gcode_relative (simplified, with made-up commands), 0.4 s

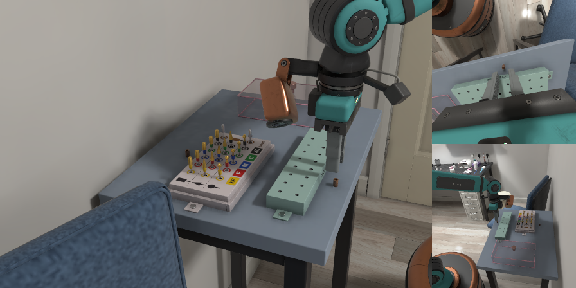R 317 421 49, 0 0 -100, -32 95 0, 22. Camera -24 1024 442, 63 -62 -47, -72 -69 -5

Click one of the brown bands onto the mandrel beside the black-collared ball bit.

G91 G1 X0.1 Y0.8 Z-2.6
